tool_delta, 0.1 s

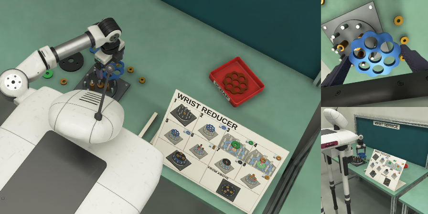R -62 1668 1071, 0 100 1, 62 -1 78, 103. Base. Camera 1791, 7 88 48, 100 -7 0

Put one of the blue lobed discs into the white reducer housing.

R505459501501499487490 B500500500
